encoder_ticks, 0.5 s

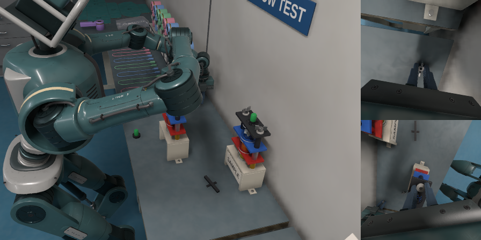R joints 114 24 -96 103 -68 89 -42, 398 -47 252, 0 0 -100, -87 -50 0, 20. L joints 86 31 -109 54 -80 72 -73, 597 282 15, 0 0 -100, 100 -8 0, 14. Torso joints 324. Base. Camera 159 -887 790, 23 78 -58, 96 -27 3
3345,2321,961,3219,1280,3066,1568,20,3030,2397,811,2660,1139,2864,1222,14,324,0,0,2048

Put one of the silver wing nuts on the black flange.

3334,2322,954,3227,1268,3056,1572,13,3030,2397,811,2660,1139,2864,1222,0,324,0,0,2048
